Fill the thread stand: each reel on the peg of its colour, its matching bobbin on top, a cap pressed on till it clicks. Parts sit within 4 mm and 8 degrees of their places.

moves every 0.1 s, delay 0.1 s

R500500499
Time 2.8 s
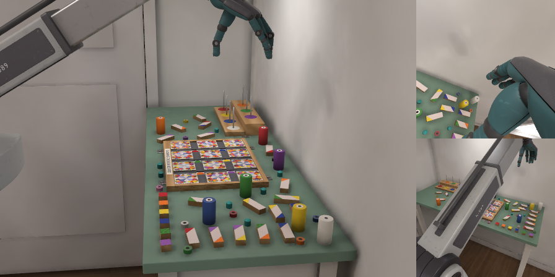C520 R518541512500600500599500484093t515490622i521603619m504605623r487605619l472601598e469504512

B500504500
R501500499 B501513500
B502526500
B504539500
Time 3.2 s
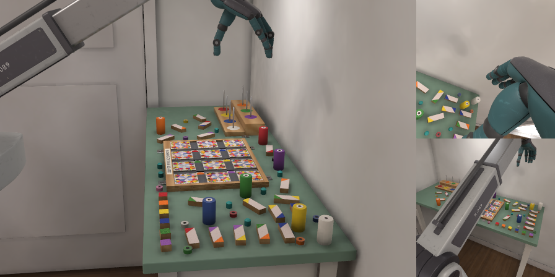C520 R519541516500600501599500484093t515490622i521603619m504605623r487605619l472601598e470504518

B504548500
B505555500
B505559500
B505559500
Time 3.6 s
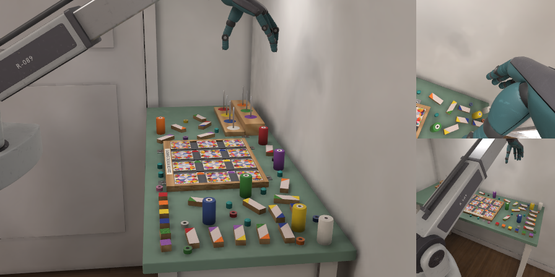C520 R525541537500600500599500484093t515490622i521603619m504605623r487605619l472601598e474504534

B505558500
B504552500
B503544500
B503533500
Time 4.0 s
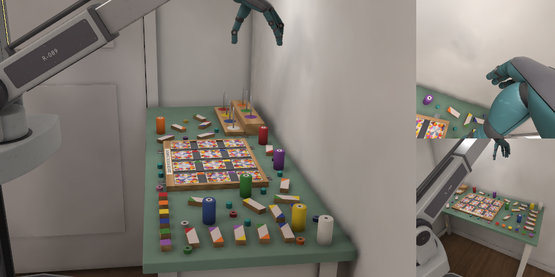C520 R531541561500600500599500484093t515490622i521603619m504605623r487605619l472601598e481504559

B502521500
B501509500
hold
hold
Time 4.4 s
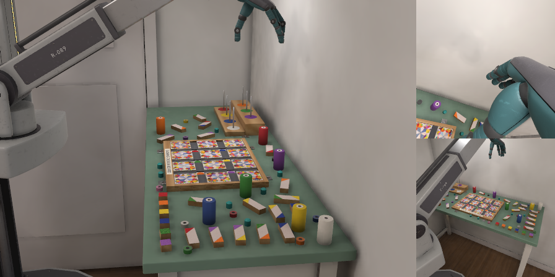C520 R533541568500600500599500484093t515490622i521603619m504605623r487605619l472601598e483504568

hold
hold
hold
R500500498i501500500r500493502l500499501
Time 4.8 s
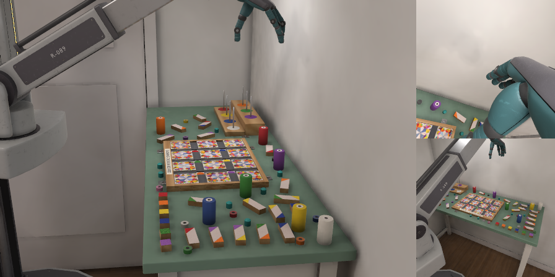C520 R533541568500600500599500484093t515490622i521603619m504605623r487605619l472601598e483504569

Ri502500500m501500500r500469502l501484506
Rm502500500r502439485l505455503
Ri502500500m502500500r503436461l508439485
Rr502456457l508449470
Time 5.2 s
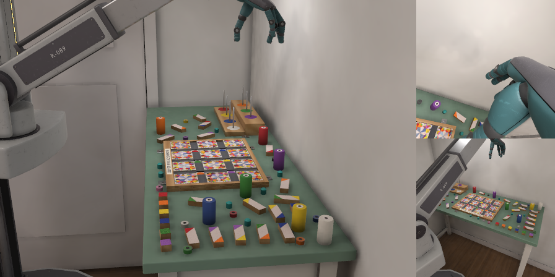C520 R533541568500600500599500484093t515490622i523603619m505605623r490561617l474573605e483504568

Rr501483470l506473472
Rr501497492l503491483
Rr501499497l502497492
R498505500t500504500i500497501m500497500r501500498l502498494
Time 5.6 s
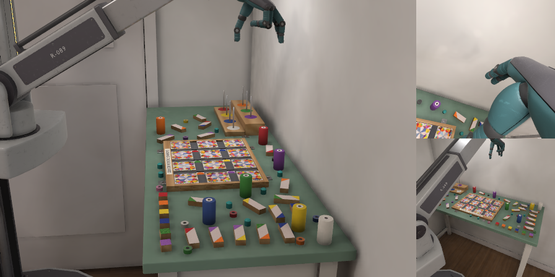C520 R533541568500600500599500484093t515490622i524603619m506605623r491532580l480534576e483504568

R494515503t500507500i500494502m500493500
R498525507t500510500i500491503m500490500
R509532510t500511500i500492502m500489500
R520537510t500511500i500491502m500489500
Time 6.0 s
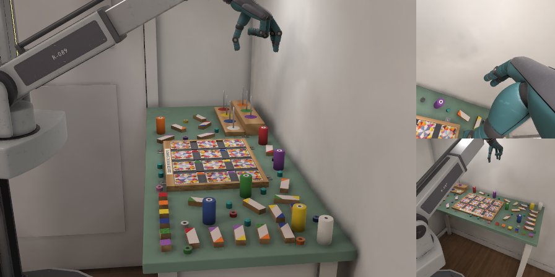C520 R533551571500600500599500484081t515500622i524595622m506596623r492532578l481532571e483513571

R526540508t500511500i500491501m500489500
R526542505t500510500i500490501m500488500
R523544503500500500500t500508500i500489500m500488500
R519546502t500506500i500494500m500495500
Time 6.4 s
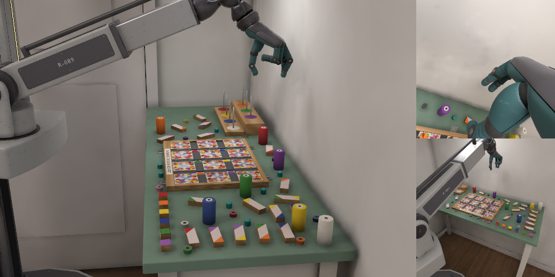C520 R544570574500600500599500484056t515512622i524584623m506582623r492532578l481532571e493529574

R515547501t500505500i500495500m500495500
R511549500t500505500i500495500
R509550500t500499499m500496499
R507549500t501512497i499489499m500489497r500499497l501499497
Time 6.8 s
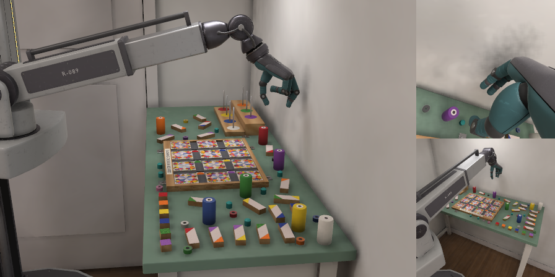C520 R549592575500600500599500484045t515517622i524577623m506577623r492532578l481532571e497547574

R504548499t500498500i500499500m500499500r499500500l501500500
R502542499t500500501
R501533499t499496501i500503500m500504501r500500501
R500522499t499500500i500502500m500503500
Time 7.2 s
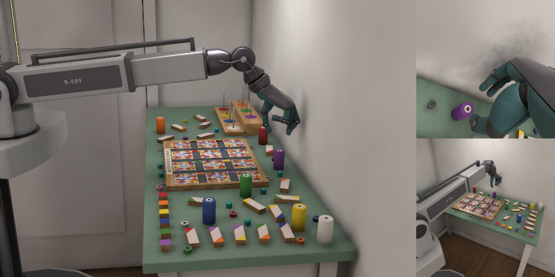C520 R551609575500600500599500484042t515518622i524575623m506574623r491532578l482532570e498560574

R500509499m500501500
Rt500501500
hold
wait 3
R501500498
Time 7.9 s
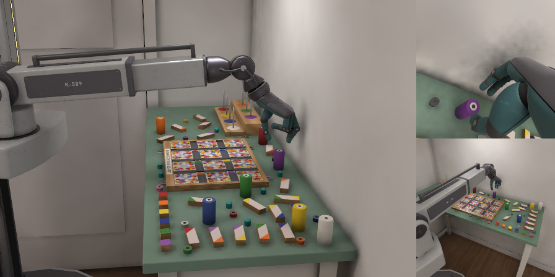C520 R551613575500600500599500484042t515519622i524576623m506576623r492531578l482532570e498565575

hold
hold
R500499499
hold
R500501499
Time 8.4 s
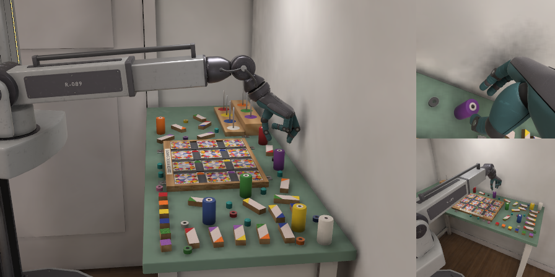C520 R551613575500600500599500484042t515519622i524576623m506576623r492531578l482532570e498565574

R500509498
R500517497
R500521498
R500521499
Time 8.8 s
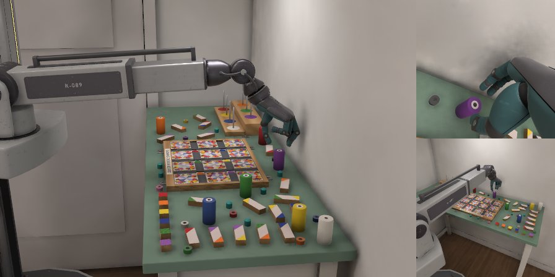C520 R551618574500600500599500484042t515519622i524576623m506576623r492531578l482532570e498570574

R500517499
R500512499
R500505499
R500501499
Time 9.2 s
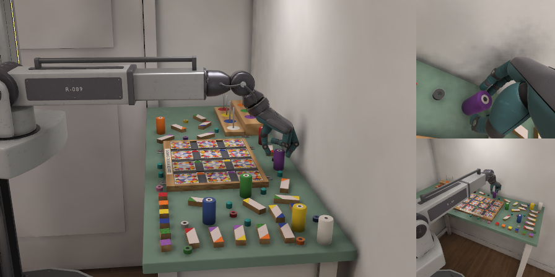C520 R551624574500600500599500484042t515519622i524576623m506576623r492531578l482532570e498575574

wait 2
Rt500503500i500498500m500497500
Rt500507500i500494500m500494500
Rt500510500i500491500m500491500
Rt500504500i500496500m500496500
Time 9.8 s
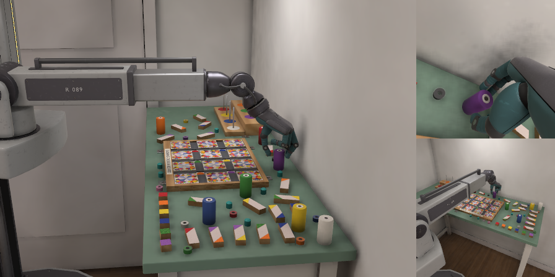C520 R551624574500600500599500484034t515523622i524572623m506572623r492531578l482532570e498575574

Rt500503500i500496500m500496500
Ri500499500m500499500
Rt501509497i499496499m500496498r500499497l501500498
Rt502516495i499493499m500493498r500499496l502499496
Rt502517494i499492498m500492497r500499496
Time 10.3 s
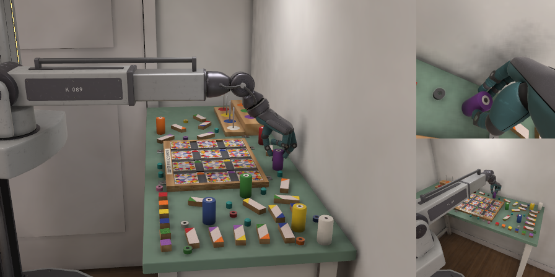C520 R551624574500600500599500484026t515527622i524568623m506568623r492531578l482532570e498575574

Rt501516495i499491498m500491497r500499496l502499496
Ri499490498r500499496l502499496
Rr500499496
Rr500499496l501499496
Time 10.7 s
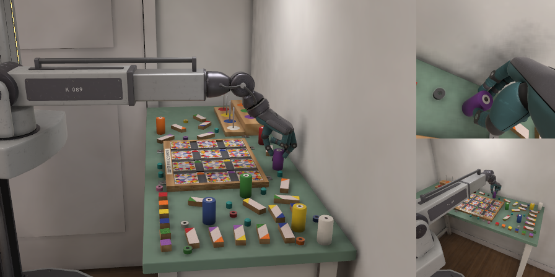C520 R551624574500600500599500484023t515529621i524568623m506567622r492530573l483531565e498575574

R500495500i499491498r500499496l501500497
R500487501
R499481510r500499496l500500498
R497477525
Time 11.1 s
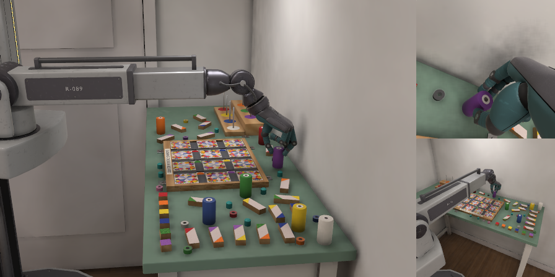C520 R551621575500600500599500484023t515529621i524567623m506567622r492529569l484530560e497571576

R495477538r500499496l500500498
R494479545
R494481548
R494482550t502516495r499500497l501501499
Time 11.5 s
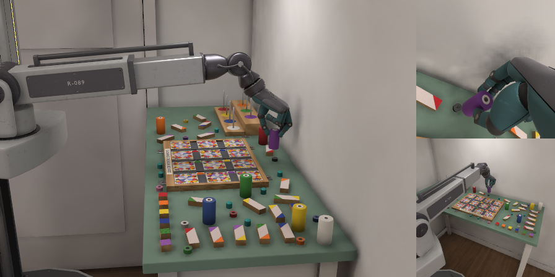C520 R549612590500600500599500483023t515529621i524567623m506567622r492528566l483530558e496565587

R494484550
R494483550
R493483549
R493484548
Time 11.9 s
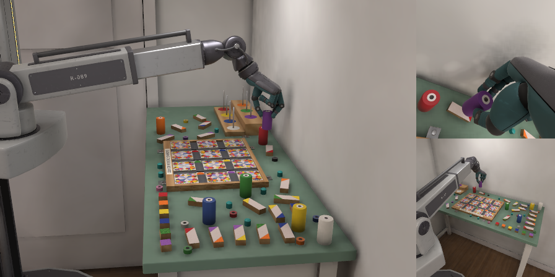C520 R546604613500600500599500483023t515529621i524567623m506567622r492528565l483531557e494558607

R494483549
R494483549
R494484549
R494484549500500500500
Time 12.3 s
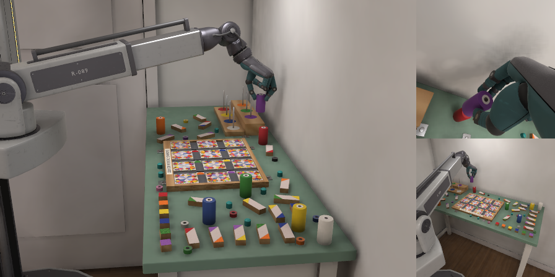C520 R542596638500600500599500483023t515529621i524567623m506567622r492528565l483531557e491550631

R494484549
R494486549
R495491543
R496497534
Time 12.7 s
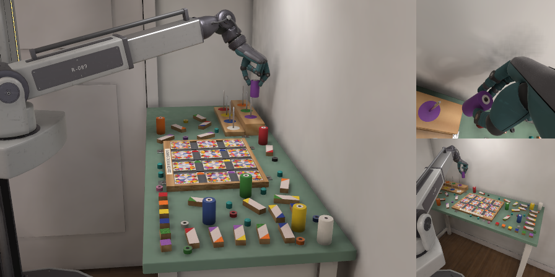C520 R539590660500600499599500483023t515529621i524567623m506567622r492528565l483531557e490545650

R497501520
R499501508
hold
hold
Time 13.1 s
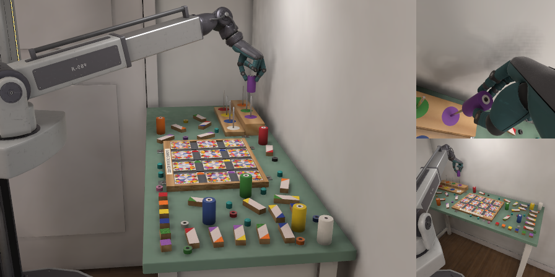C520 R538590668500600499599500483023t515529621i524567623m506567622r492528565l483531557e490545655

hold
R501503498
R502507498
R502508499
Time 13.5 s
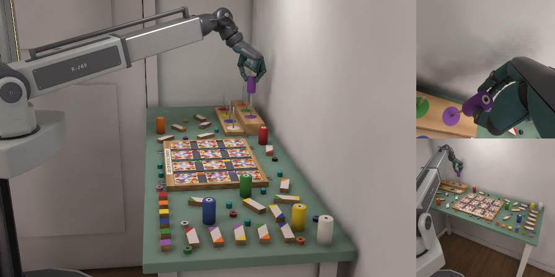C520 R538591668500600500599500483023t515529621i524567623m506567622r492528565l483531557e490545655

R501508499
R500508499
R500509499
R500513499
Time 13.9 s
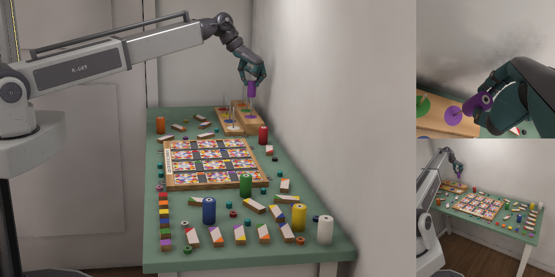C520 R538595668500600500599500483023t515529621i524567623m506567622r492528565l483531557e490550655

R500518499
R500522498
R501524498
R501525499
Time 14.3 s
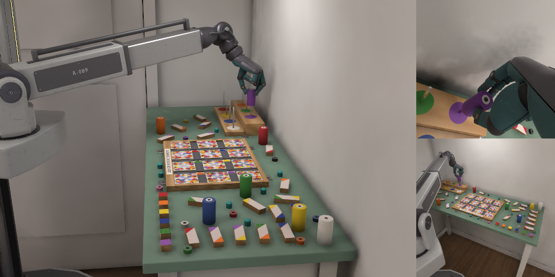C520 R538605668500600500599500483023t515529621i524567623m506567622r492528565l483531557e490558654

R500524499
R500517499
R500511498t503516495i498491498r500501498
R500505498
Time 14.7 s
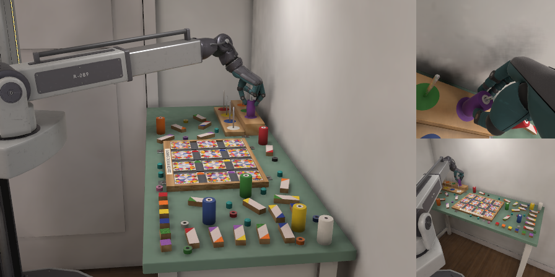C520 R538613668500600500599500483023t515529621i524567623m506567622r492528565l483531557e489564654

hold
hold
Rt501508498i499495499m500496499r500500499l500500501
Rt499500500i501500500m500501500r500499500l500500501
Rt500499500i500501500r500499500l501500500
